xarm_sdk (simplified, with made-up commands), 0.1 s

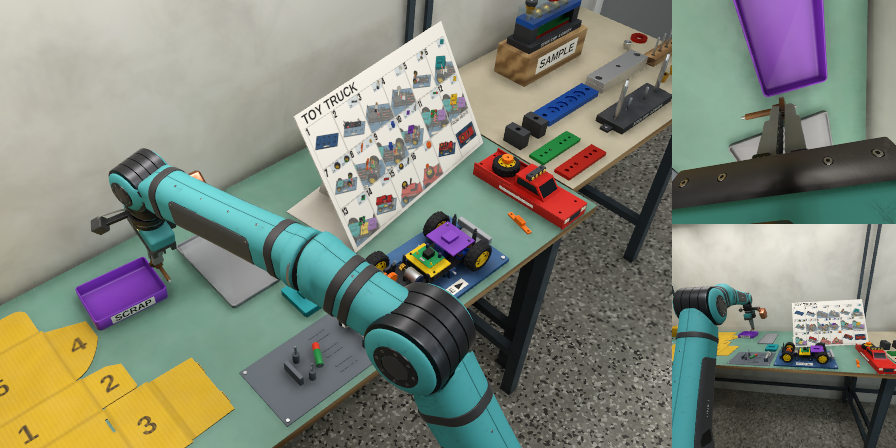R 906 374 107, 18 2 -98, 97 14 18, 5. Camera -89 504 1098, 64 -33 -70, -47 -88 -1
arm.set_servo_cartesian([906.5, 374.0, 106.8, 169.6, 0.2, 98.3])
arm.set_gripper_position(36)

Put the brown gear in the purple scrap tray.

arm.set_servo_cartesian([931.8, 425.7, 91.5, 167.9, 0.4, 97.8])
arm.set_gripper_position(0)
